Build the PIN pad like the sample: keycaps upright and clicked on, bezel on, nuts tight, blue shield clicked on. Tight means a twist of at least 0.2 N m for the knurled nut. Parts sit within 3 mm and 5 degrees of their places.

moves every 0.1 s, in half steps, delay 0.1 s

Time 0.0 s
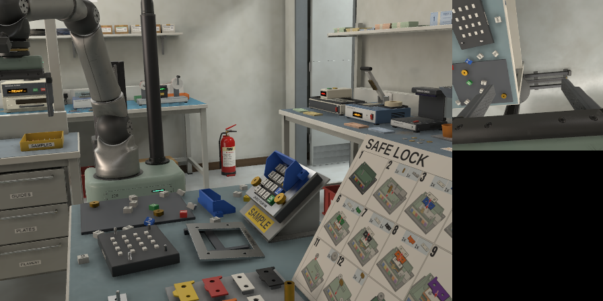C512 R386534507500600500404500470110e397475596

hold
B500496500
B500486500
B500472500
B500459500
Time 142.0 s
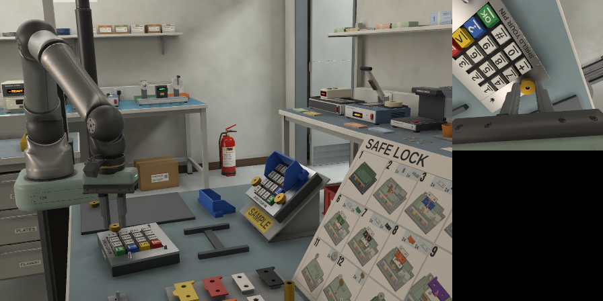C512 R433596501500600500402500520024e379491557

R500502500500616500500
R500502500500616500500
R500502500500616500500
R500502500500618500500
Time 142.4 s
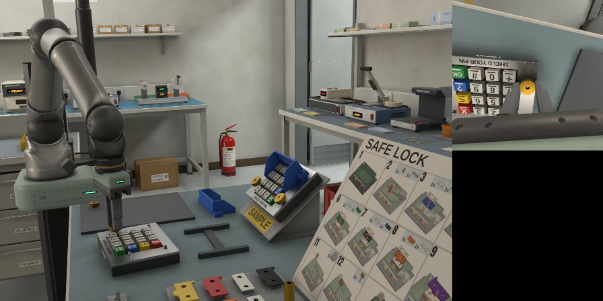C512 R433596501500600500454500589024e386490562

R500502500500618500500e524500516
R500502500500616500500
R500500500500610500500
R500500500500580500500
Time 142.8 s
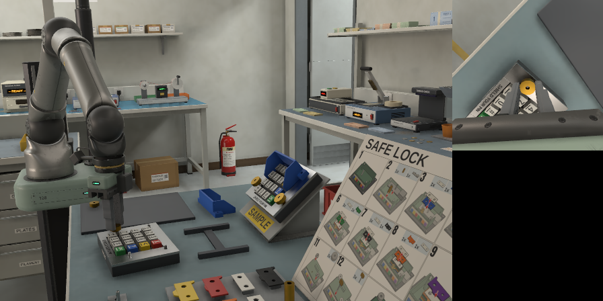C512 R433596501500600500541500591024e392490566

R500500500500544500500
R500500500500518500500
R500500500500506500500
hold
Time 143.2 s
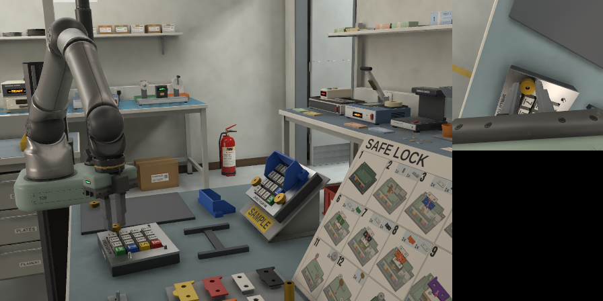C512 R433596501500600500566500575024e395490568

hold
R500500500500500500514
R500500500500500500507
hold
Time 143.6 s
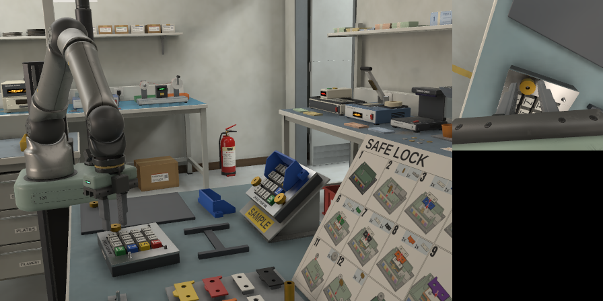C512 R433596501500600500567500574034e396490568

hold
R500500500500472500500
R500500500500424500500
R500500500500394500500
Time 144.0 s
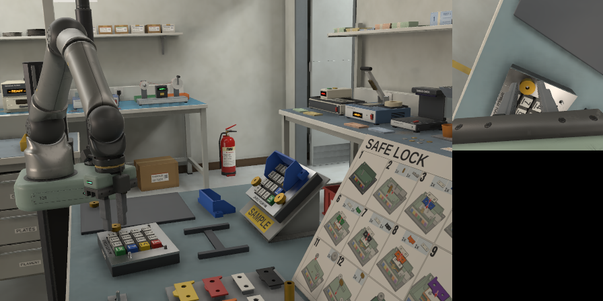C512 R433596501500600500553500585031e395490568

R500500500500384500500
R500500500500384500500e466500476
R500500500500384500500
R500500500500384500500
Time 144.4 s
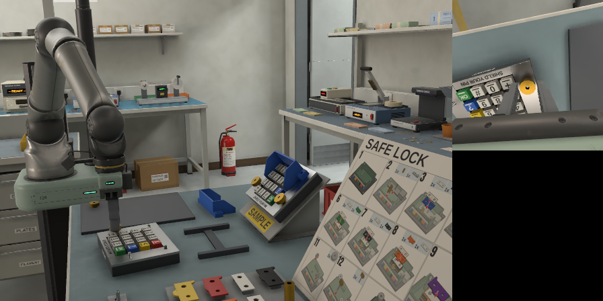C512 R433596501500600500469500595031e389490563

R499500502500384500500
R500500500500384500500
R500502500500384500500
R500502500502382501500e466512474
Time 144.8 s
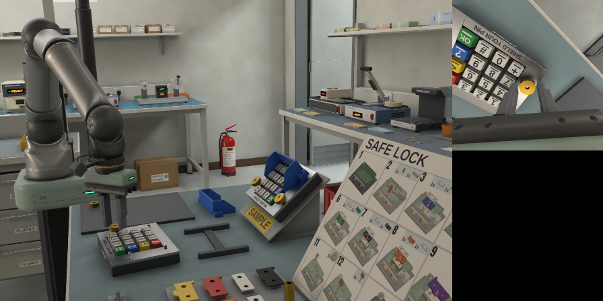C512 R433596501500600500406500535031e382490559

R500500500502382501500
R501500498500384500500
R502500501500384500500
R500500500500384500500
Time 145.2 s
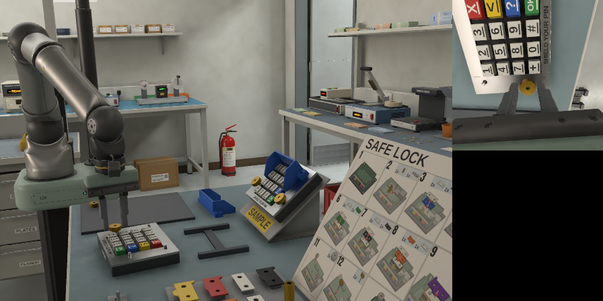C512 R433596501500600500415500448031e376493554

R498500499500384500500e468516477
R498500499500384500500
R500500500500384500500
R502500501500384500500
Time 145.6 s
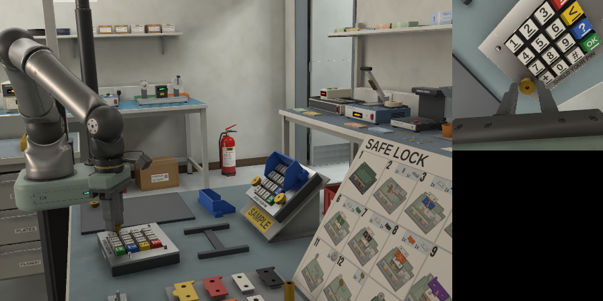C512 R433596501500600500487500401031e369496549

R500500500500384500500
R498500499500382500500e470526475
R500500500500382500500
R500502500500384500500
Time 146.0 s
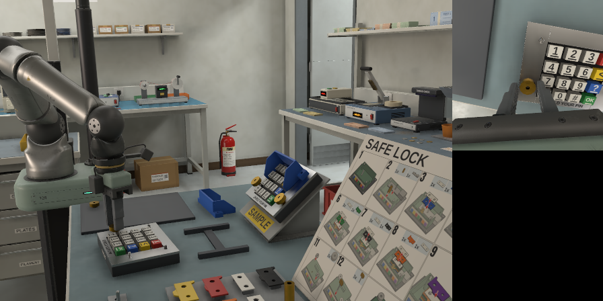C512 R433596501500600500570500428031e363501545

R500502500500384500500
R500500500500404500500e478526482
R500500500500440500500
R500500500500470500481
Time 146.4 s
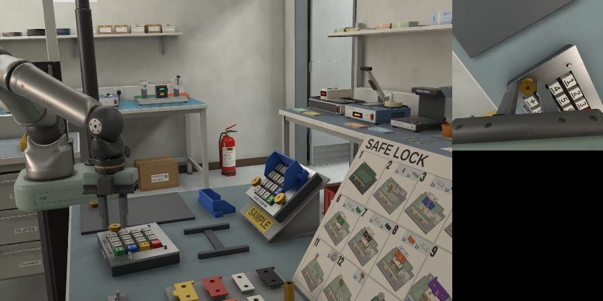C512 R433596501500600500600500497031e358507541

R500500500500488500500
hold
hold
R500500500500528500500
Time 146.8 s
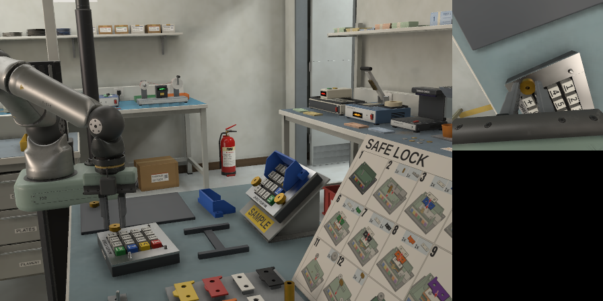C512 R433596501500600500600500506024e357508540

R500500500500576500500
R500500500500606500500
R500500500500616500500
R500500500500618500500e522476518
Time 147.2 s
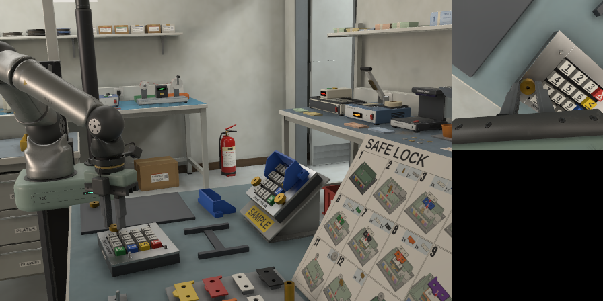C512 R433596501500600500586500449024e360504542

R500500500500616500500
R500500500500616500500
R500500500499616502500
R500500500499618502500
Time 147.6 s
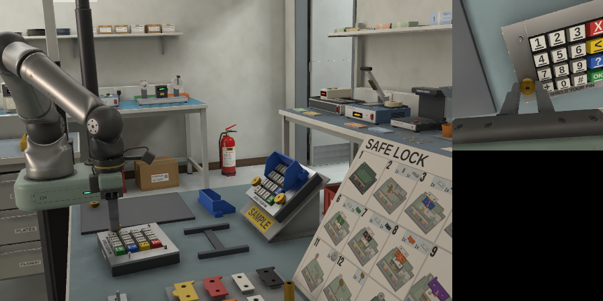C512 R433596501500600500514500401024e365499547

R500500500500618500500e525484519
R500500500500616500500
R500500500500616500500
R500500500500618500500
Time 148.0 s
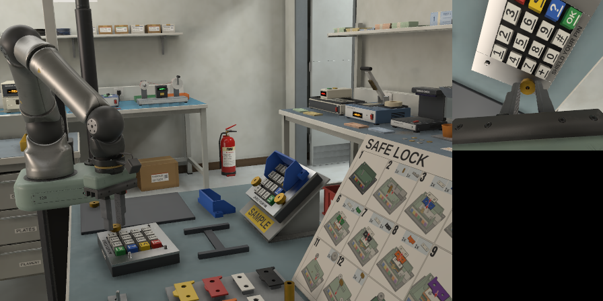C512 R433596501500600500431500427024e372495552

R500500500500618500500
R500500500500616500500
R500500500500616500500e525492519
R500500500500616500500
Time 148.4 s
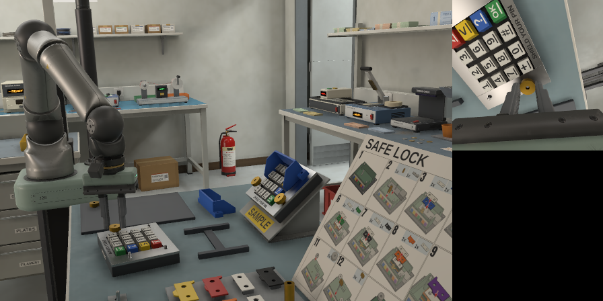C512 R433596501500600500400500509024e379491557

R500500500500616500500
R500500500500618500500
R500500500500618500500
R500500500500616500500e526498517
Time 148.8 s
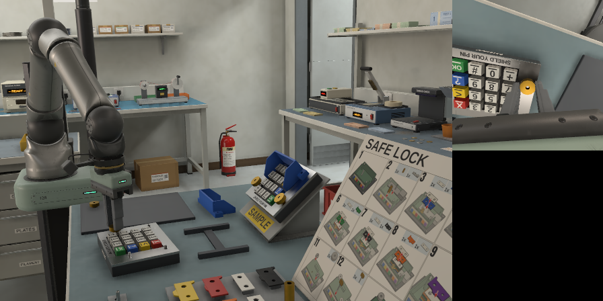C512 R433596501501600500445500584024e385490561

R500500500500616500500
R500500500500616500500
R500500500502616501500
R500500500502598501500
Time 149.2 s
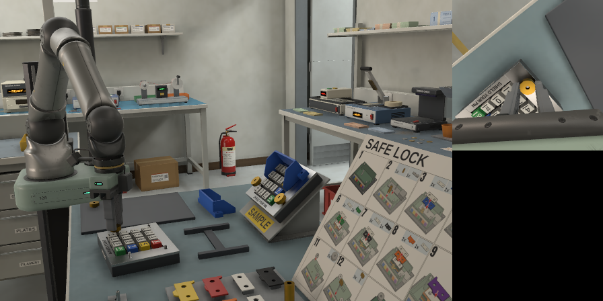C512 R433596501501600500531500595024e391490565

R500500500499562502500
R500500500499530502500
hold
R500500500500502500500
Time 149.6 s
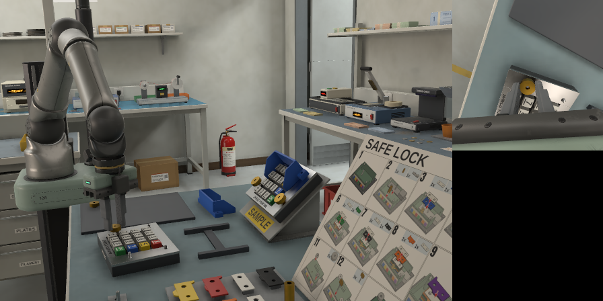C512 R433596501500600500566500575024e396490568

hold
hold
R500500500500500500514
R500500500500500500507
hold
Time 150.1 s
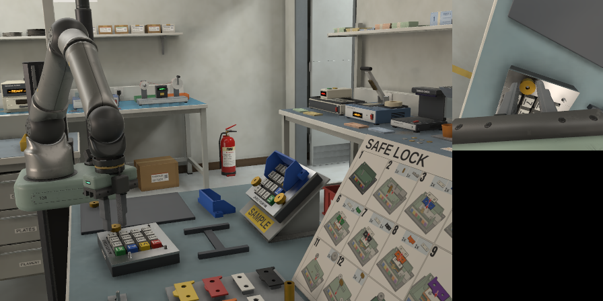C512 R433596501500600500567500574038e396490568

hold
R500500500500472500500
R500500500500424500500
R498500499500394500500e467496479
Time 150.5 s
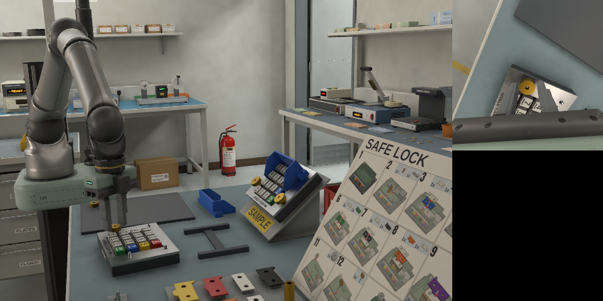C512 R433596501500600500553500585031e395490568

R500500500500386500500
R500500500500384500500
R502500501500382500500
R500500500500382500500
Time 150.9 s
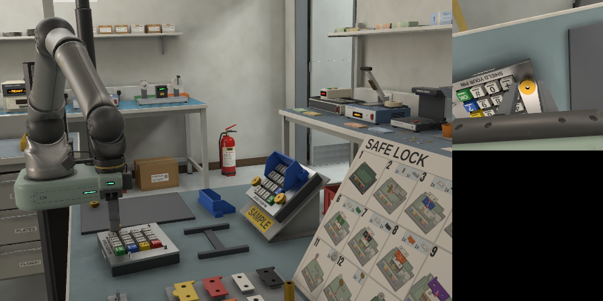C512 R433596501500600500468500595031e389490563

R500500500500384500500
R500500500502384501500e466508476
R500500500502384501500
R498500499500384500500
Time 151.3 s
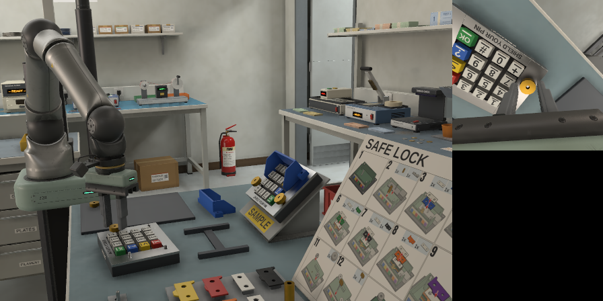C512 R433597501500600500406500534031e382491559

R499500502500384500500
R500502500500384500500
R501502498500384500500e466516474
R500500500500384500500
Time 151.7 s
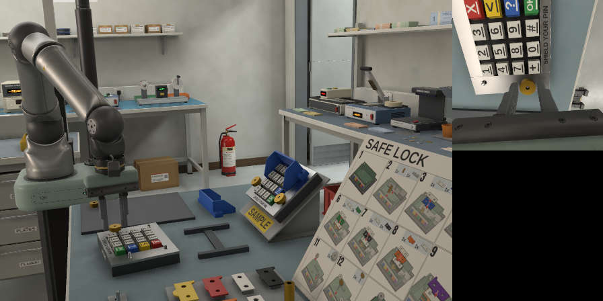C512 R433597501500600500414500448031e376493555

R498500499500384500500
R500500500500382500500
R500500500500382500500
R500500500500384500500
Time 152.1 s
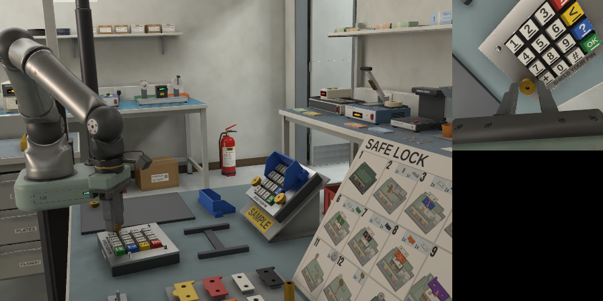C512 R433597501500600500488500401031e369496549

R500500500500384500500e472524476
R500500500499384502500
R500500500500384500500
R502500501500384500500
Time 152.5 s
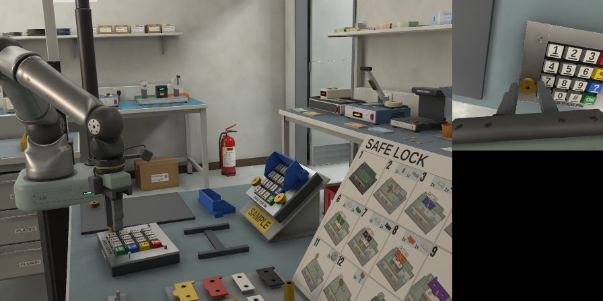C512 R433596501500600500569500428031e363501545

R498502499500384500500e474530477
R500500500500402500500
R500500500500438500500
R502500501500470500481
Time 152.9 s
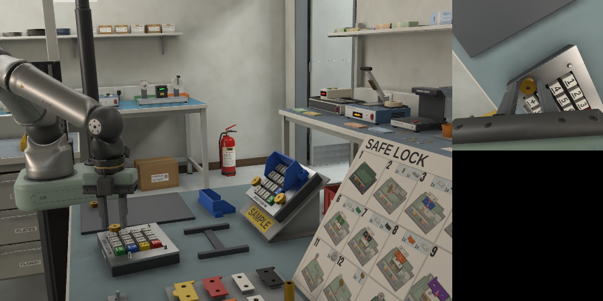C512 R433596501500600500600500498031e358507540

R500500500500490500500
hold
hold
R500500500500528500500
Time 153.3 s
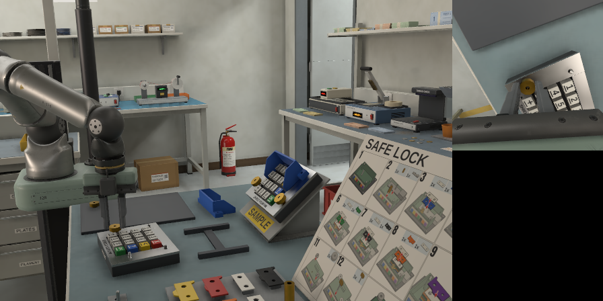C512 R433596501500600500600500506024e357507540

R500500500500574500500
R500500500500606500500e518478516
R500500500500616500500
R500500500500616500500
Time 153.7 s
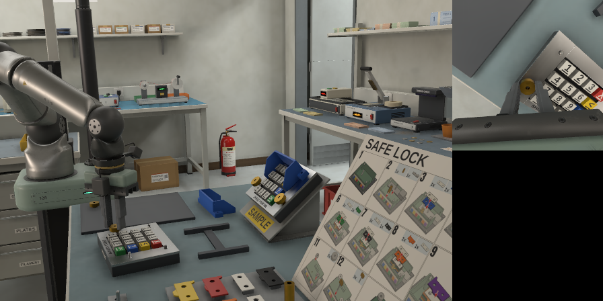C512 R433596501500600500586500449024e360504542

R500500500500616500500
R500500500500618500500e525478519
R500500500499618502500
R500500500500616500500
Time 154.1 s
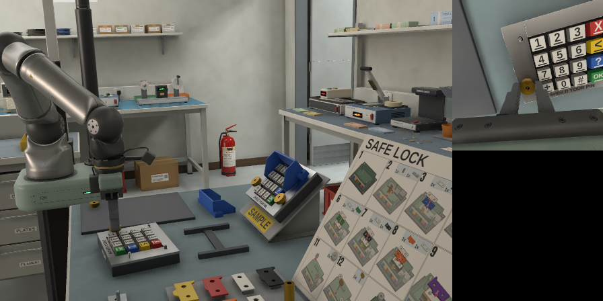C512 R433597501500600500513500401024e365499547

R500500500500616500500
R500500500500616500500
R500500500500616500500e525488519
R500500500500618500500
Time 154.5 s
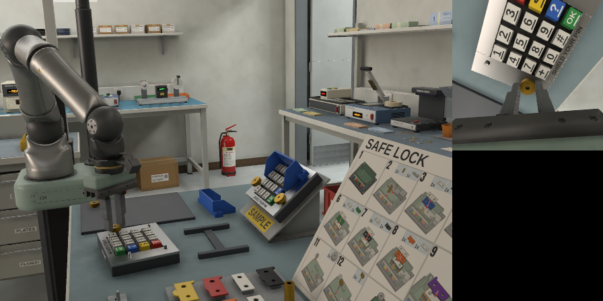C512 R433597501500600500431500427024e372494552

R500500500502618501500
R500500500502616501500
R500500500500616500500
R500500500500616500500
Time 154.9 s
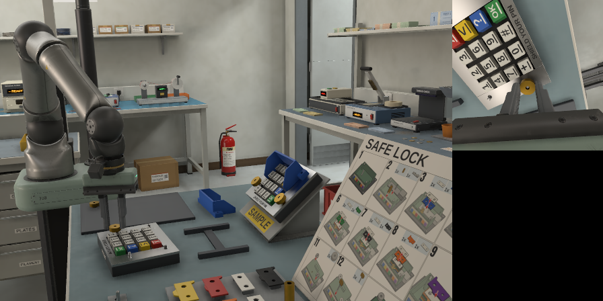C512 R433597501500600501400500509024e378492556

R500500500500616500500e525492519
R500500500499618502500
R500500500499618502500
R500500500500616500500
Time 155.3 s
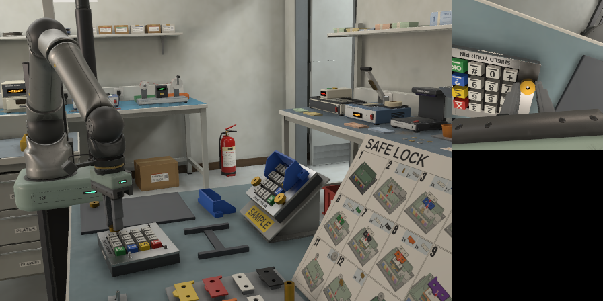C512 R433597501500600500445500584024e385490561

R500500500500616500500
R500500500500616500500
R500500500500616500500e526500517
R500500500500598500500
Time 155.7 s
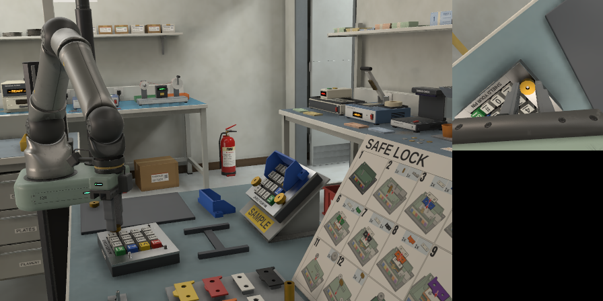C512 R433597501500600500530500595024e392490565

R500500500499562502500
R500500500499530502500
R500500500500510500500
hold
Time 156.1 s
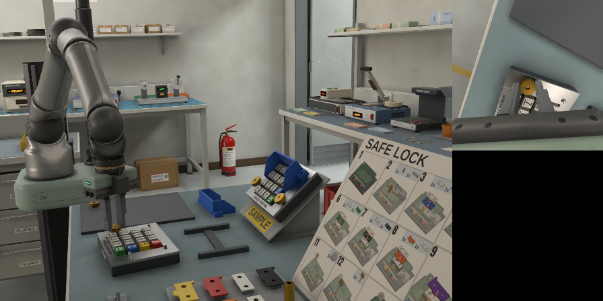C512 R433597501500600500566500575024e396490568

hold
R500500500500500500515
R500500500500500500507
hold
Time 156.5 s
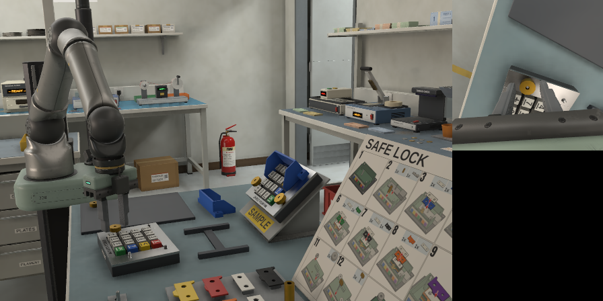C512 R433597501500600500566500575038e396490568

hold
R500500500500476500500
R500500500500432500500
R500500500500400500500
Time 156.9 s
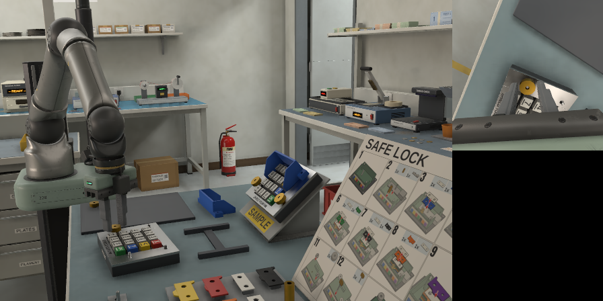C512 R433597501500600500555500584031e395490567

R500500500500392500500
R500500500500392500500e465500478
R500500500500390500500
R498500499500392500500
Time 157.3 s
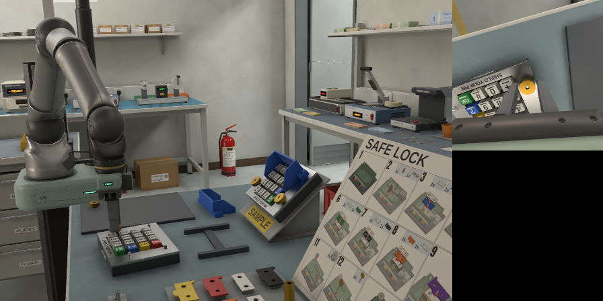C512 R433597501500600500475500597031e389490564

R502500501500392500500
R500500500502392501500
R500500500502392501500
R500500500500390500500
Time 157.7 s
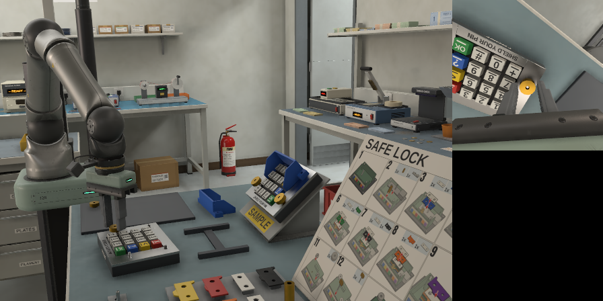C512 R433597501500600500412500547031e383491559

R500500500500390500500
R500500500500392500500e468512477
R500500500500392500500
R498500499500392500500
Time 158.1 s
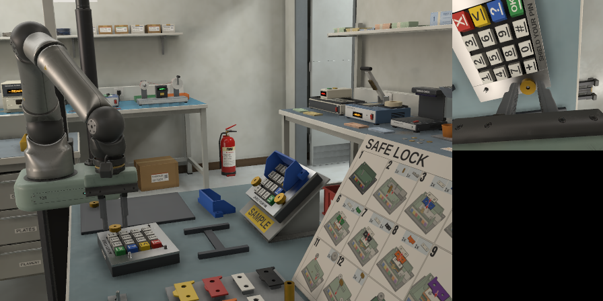C512 R433597501500600500406500466031e377492555

R500500500500392500500
R500502500500392500500
R500502500500390500500
R500500500500392500500e470520475
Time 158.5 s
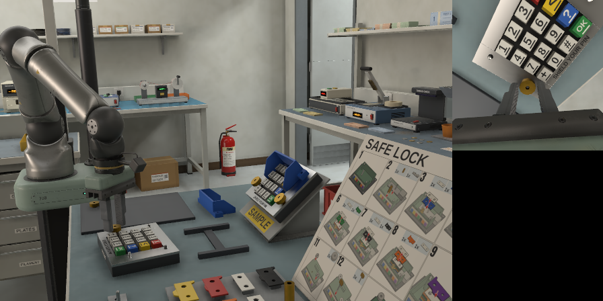C512 R433597501500600500463500407031e371495551

R500500500500392500500
R500500500500392500500
R500500500500392500500
R500500500500410500500
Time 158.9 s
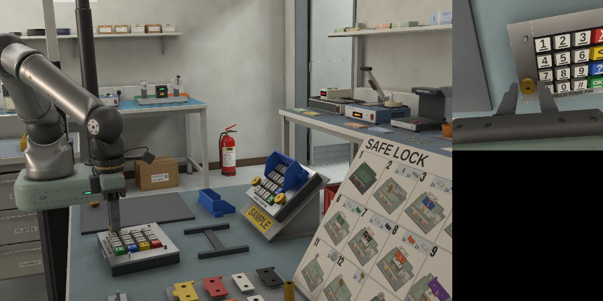C512 R433597501500600500544500410031e365499546

R500500500500442500500
R500500500500470500481
hold
R500500500500498500500
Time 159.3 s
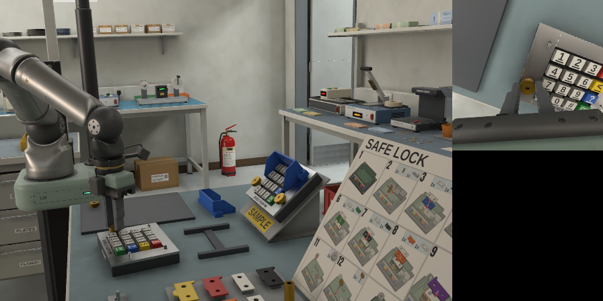C512 R433597501500600500575500433024e362502544

hold
R500500500500526500500e504498501
R500500500500572500500
R500500500500602500500
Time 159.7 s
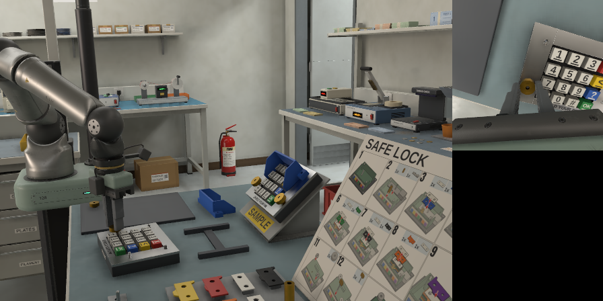C512 R433597501500600500564500423024e362502544

R500500500499612502500
R500500500499614502500e525482519
R500500500500614500500
R500500500500612500500
